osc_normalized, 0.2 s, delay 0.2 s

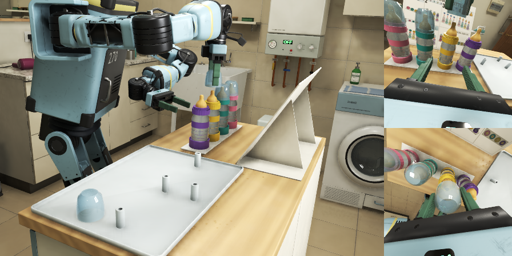R 472 -145 216, -1 -1 -100, 26 -97 1, 57. L 358 -90 103, 89 -43 -17, -44 -90 -1, 74. Base. Camera 509 -1300 416, -8 95 -31, 99 10 5

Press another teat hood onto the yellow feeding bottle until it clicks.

[-0.001, 0.002, -0.001, 0.000, 0.000, 0.000, 0.15, 0.000, 0.000, 0.000, 0.000, 0.000, 0.000, -0.34, 0.000, 0.000, 0.000]
